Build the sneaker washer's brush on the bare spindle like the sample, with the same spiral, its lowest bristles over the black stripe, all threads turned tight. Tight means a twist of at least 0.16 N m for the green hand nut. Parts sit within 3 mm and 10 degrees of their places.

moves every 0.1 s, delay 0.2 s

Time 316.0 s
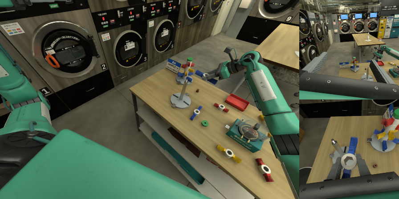C549 R575608390437570535549501587036e611595282 L436509353577508563561523424110e374594320

hold
R501499498
hold
hold
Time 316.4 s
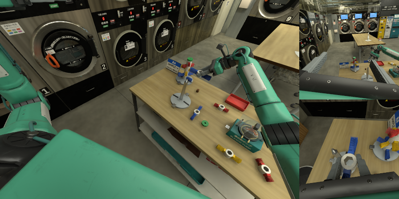C549 R571608393436569533546500589036e609594284 L436508353577508563561523424110e374594320

hold
hold
hold
R501498498
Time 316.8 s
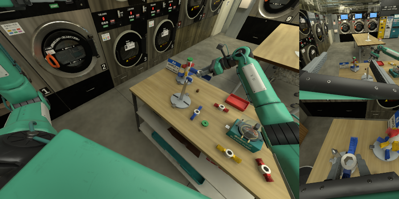C549 R572608393436569533546500589036e609594284 L436508353577507563561523424110e374594320

hold
R501499498
hold
R496499497
R489499495
R478499492
R467499490500499500500
R463503489
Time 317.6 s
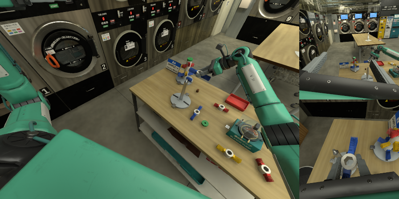C549 R568608392436569533546500589036e609595283 L436508353577508563561523424110e374594320

R466510490
R476517492
R489521495
R498526497e493515496
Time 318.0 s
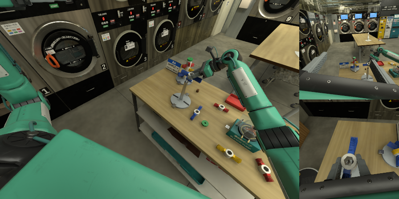C549 R553612388436570533545500589036e607601282 L436508353577507563561523424110e374594320

R501531498
R501539499
R501545499
R501550498
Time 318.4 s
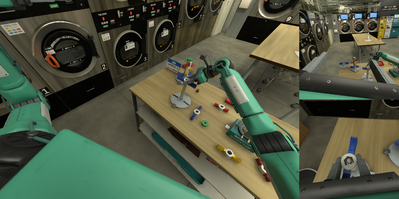C549 R552625388436569533545500589036e604607280 L436508353577508563561523424110e374594320

R501551498
R501549499
R501544499
R501535499
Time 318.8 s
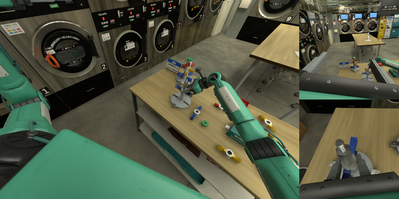C549 R552643387436569532545500589036e601614277 L436508353577508563561523424110e374594320

R501523499
R501512499
R501504499
hold
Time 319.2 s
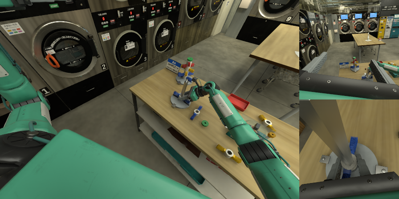C549 R552657387436569532545500589036e598617277 L436508353577507563561523424110e374594320

R501500499
hold
R501500499500500500521 L501499498500500500460
L501499498500500500460
L501499498500500500460
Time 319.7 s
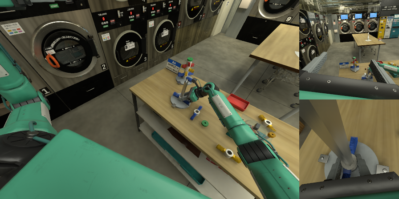C549 R553658388436570532545500589048e598617277 L436508353577507563561523424098e374594320

hold
R500498498
hold
R503496497 L504501498
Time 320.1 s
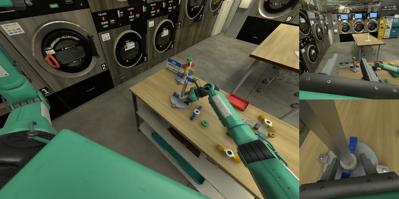C549 R553658388436570532545500589057e598617277 L436508353577508563561523424058e374594320

R508491495 L510507499499499501500
R517481491500502500500e512500492 L520516502498498502500
R526471486500503500500 L532526507496497503500
R534464482500505499500 L540533515495496503500
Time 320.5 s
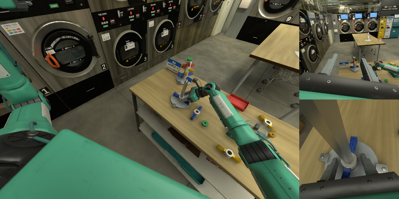C549 R555655386436570532545500589057e601617275 L438511353576509564561523424058e374595320

R539459481499508498500 L543535524495496503500
R544460479498511498500 L543533531495496503500e508505505
R549465478498513498500 L543531535495496503500e511501510
R554474476498514498500 L545530536495496503500e516500516
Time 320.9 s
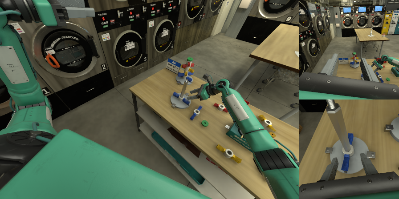C549 R571639379442572539556500583057e615615266 L457526363572517568565520426058e376599320

R557482475498514498500 L546529535496496502500e524502520
R559488475498513498500 L547527534496496502500e533506524
R560492475498513498500 L548526532496496502500
R561496474498513498500 L549526530496497502500
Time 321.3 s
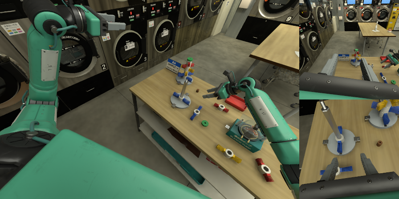C549 R594630369453574547571500570057e628612253 L476538378567524570568517429058e385599328

R561498474498513498500e519495470 L550527528496497502500
R561498474498513498500e516495472 L552526526496496502500
R560501475497513498500 L553527524496496502500
R561502475497513499500 L554527521496496502500
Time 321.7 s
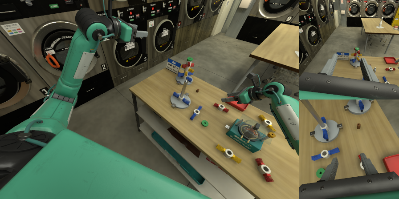C549 R616629360463577553582500557057e636609239 L494548389564530571570515431058e402603336

R560503474497513499500 L554528518495496502500
R560504474497514498500 L555528513495496502500
R560506474497514498500 L556529509495496502500
R559509475497514499500 L555531504495495502500
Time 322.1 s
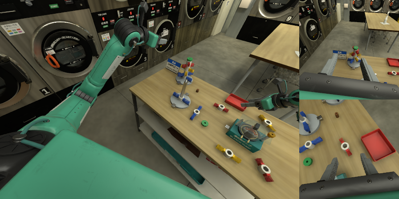C549 R642631350475580555591500541057e642605227 L516560397559537572574513434058e422606341

R558513475497515499500 L554532499495495502500
R554518477497516499500 L553534492495495502500e541501501
R548525479497516499500 L550535486494495502500e527486507
R535527484497513499500 L545537480493495502500e517475512
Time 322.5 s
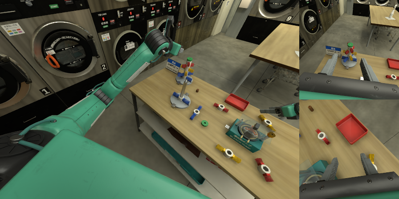C549 R667636339488582555598500521057e645602220 L540573398553543573577511438058e442608342

R518523491498509499500 L540538474493495502500e515471513
R505514497 L534541466493495502500e517471512
R500506499500502500500 L528541461493495502500e518471510
L522542457492494502500e519473508
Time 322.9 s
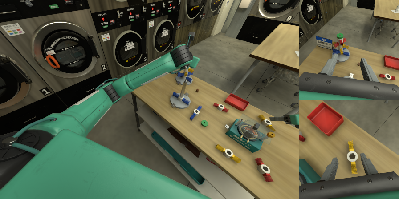C549 R679647334498584554600500504057e644604218 L560591387544553573582508444058e448597347

L516543455492494502500e521472507
L511546455491494502500e522480503
L507548456491493502500e522490499
L505551458491493502500e525499495
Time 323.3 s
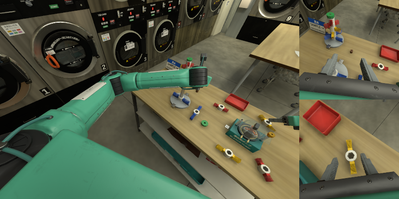C549 R679647334498584554600500503057e644604218 L568607372537560571586506450058e456587350

L506553462491493502500e526509491
L508555470491493502500e527512489
L510556479491493501500e526512488
L508547487493494501500e520514489
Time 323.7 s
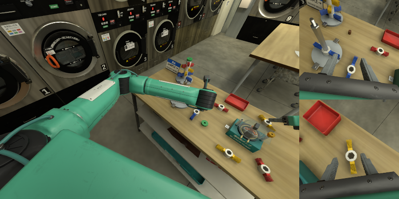C549 R679647334498584554600500503057e644604218 L571632354527570566591502460058e467589347

L504533493495496501500e512514491
L501518497497498500500
L499506499
hold
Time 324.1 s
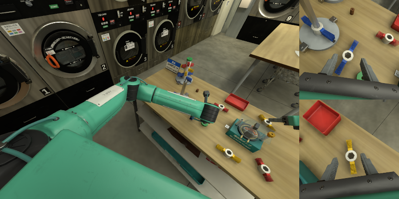C549 R679647334498584554600500504057e644604218 L574647351522575562594501466058e472594343

hold
L499499500
L499499500
hold
R497498500 L498498500
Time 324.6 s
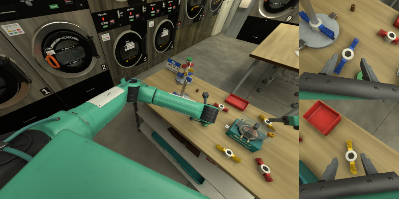C549 R679647334498584554600500504057e644604218 L574648351523576562594500466058e472594343

hold
L498498499
hold
hold
L500503503500501500500
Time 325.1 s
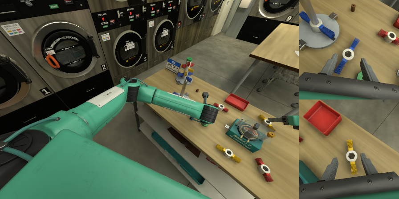C549 R679647334498584554600500504057e644604218 L574647351523575562594500466058e472594343

L501508506500502500500
L502515510500502500500
L502519513500503500500
L503521513
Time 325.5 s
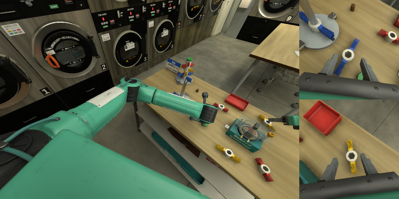C549 R679647334498584554600500504057e644604218 L574650353523576561593500464058e471595343

L503519510
L502515507
L501510505
L500505503
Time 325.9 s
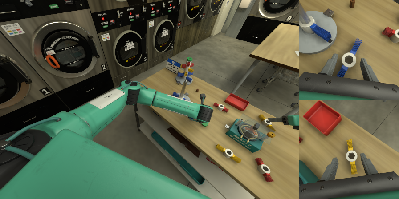C549 R679647334498584554600500504057e644604218 L576659358525576560593500462058e472598341

hold
hold
hold
L498499500500500500460
L498499500500500500460
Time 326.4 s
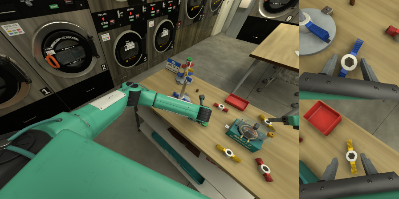C549 R679647334498584554600500504057e644604218 L577661359525576561592500462058e472599341

L499499499500500500460
L499499499500500499490
L499495499500501499490
L499488500500502500490
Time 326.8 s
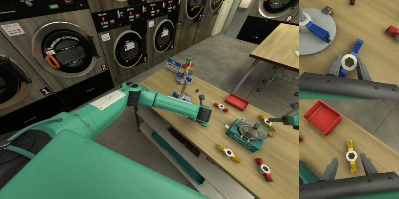C549 R679647334498584554600500504057e644604218 L576661359525576560592500462037e472599341

L500474500500504500500
L500459499500508500500
L494448502500512500500e482469517
L484446508500515500500e470466520
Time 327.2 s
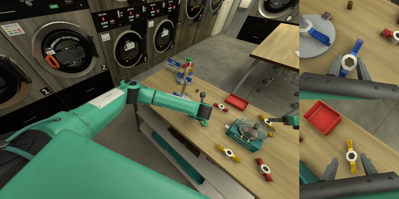C549 R679647334498584554600500504057e644604218 L576649359530576558589500454036e469594344

R498498500 L475447514500516499500e458466520
L469449516500516499500e452468517
L466450518500516500500e449469513
L464453518500516500500e448469509
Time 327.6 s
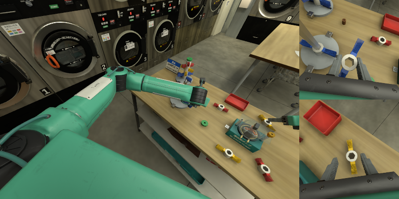C549 R679647334498584554600500504057e644604218 L568630364541575551578500437036e453580352

L465455518500516500500
L466458517500515500500
L472466514500512500500
L480477510500508499500
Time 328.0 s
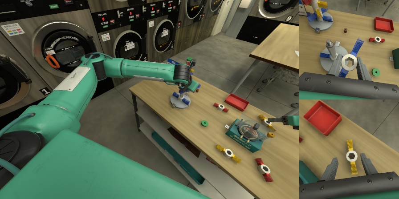C549 R679647334498584554600500504057e644604218 L554612371551576540562500421036e432568354

L489487505
L495495502500501500500
hold
L499499499
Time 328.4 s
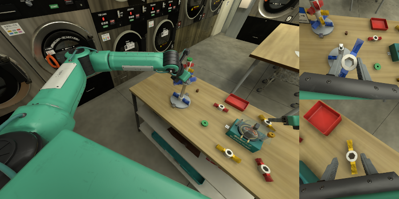C549 R679647334498584554600500504057e644604218 L549605374555575536556500417036e425565354

hold
hold
hold
L498499499
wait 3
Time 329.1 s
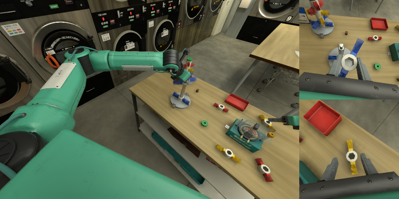C549 R679647334498584554600500504057e644604218 L549605374554576536556500417036e425565354

L502500506
L506500514
L512501525e515500502
L515504531501501500500e518501502
L512512525e516506501
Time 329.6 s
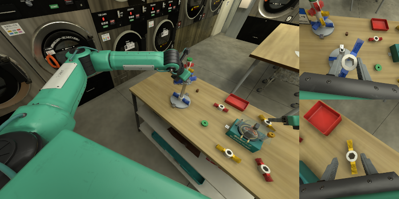C549 R679647334498584554600500503057e644604218 L551606378554576536556500417036e428565354

Re498504504 L507520515e512511500
L502524506e508512500
L499527501
L498532499
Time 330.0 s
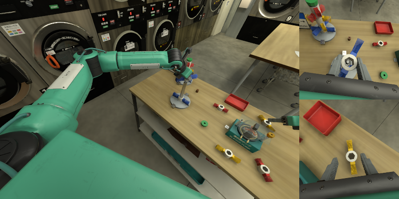C549 R679647334498584554600500504057e644605218 L556612387555576536555500416036e433568354

L497543500
L497549499
L496550499
L496546499e505524495
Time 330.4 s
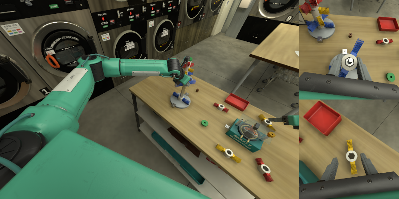C549 R679647334498584554600500504057e644604218 L556627387555575536555500416037e433576353

L496540499e506518496
L496529499
L496519499
L496509499
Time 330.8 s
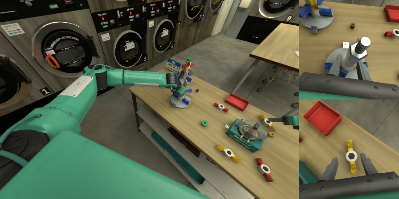C549 R679647334498584554600500504057e643605218 L556645387555575536554500416037e435585352

hold
hold
L496499499499500500522
hold
